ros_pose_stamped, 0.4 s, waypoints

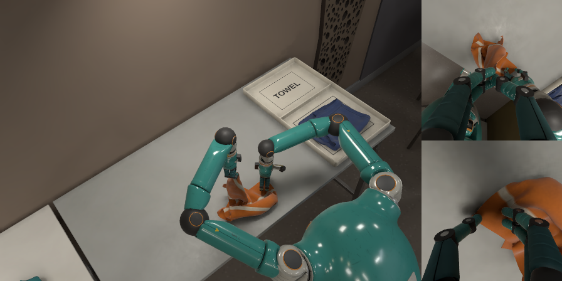R 497 -33 823, -3 3 -100, -72 69 5, 34, tips 0 -26 146, 12 25 147, -12 25 147. L 490 138 1058, 0 -10 -99, 64 -76 8, 0, tips 0 4 144, 12 -2 147, -12 -1 146. Base. Camera -257 657 2367, 55 -32 -77, -57 -82 -7
right_pose: {position: {x: 0.4969, y: -0.0328, z: 0.8228}, orientation: {x: 0.391, y: -0.920, z: -0.022, w: 0.009}}
right_gripper: {position: 0.0338}
right_thumb: {thumb_x: 0.0000, thumb_y: -0.0257, thumb_z: 0.1457}
right_index: {index_x: 0.0115, index_y: 0.0251, index_z: 0.1467}
right_middle: {middle_x: -0.0115, middle_y: 0.0253, middle_z: 0.1470}
left_pose: {position: {x: 0.4900, y: 0.1384, z: 1.0577}, orientation: {x: 0.938, y: 0.342, z: -0.019, w: 0.049}}
left_gripper: {position: 0.0000}
left_thumb: {thumb_x: 0.0000, thumb_y: 0.0038, thumb_z: 0.1445}
left_index: {index_x: 0.0115, index_y: -0.0019, index_z: 0.1472}
left_middle: {middle_x: -0.0115, middle_y: -0.0011, middle_z: 0.1463}
base: {forward: 0.0000, left: 0.0000, turn_left: 0.000}

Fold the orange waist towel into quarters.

right_pose: {position: {x: 0.4963, y: -0.0330, z: 0.8152}, orientation: {x: 0.391, y: -0.920, z: -0.022, w: 0.008}}
right_gripper: {position: 0.0336}
right_thumb: {thumb_x: 0.0000, thumb_y: -0.0256, thumb_z: 0.1457}
right_index: {index_x: 0.0115, index_y: 0.0254, index_z: 0.1468}
right_middle: {middle_x: -0.0115, middle_y: 0.0255, middle_z: 0.1471}
left_pose: {position: {x: 0.4900, y: 0.1386, z: 1.0578}, orientation: {x: 0.938, y: 0.342, z: -0.019, w: 0.049}}
left_gripper: {position: 0.0003}
left_thumb: {thumb_x: 0.0000, thumb_y: -0.0209, thumb_z: 0.1282}
left_index: {index_x: 0.0115, index_y: 0.0214, index_z: 0.1338}
left_middle: {middle_x: -0.0115, middle_y: 0.0197, middle_z: 0.1336}
base: {forward: 0.0000, left: -0.0001, turn_left: 0.000}
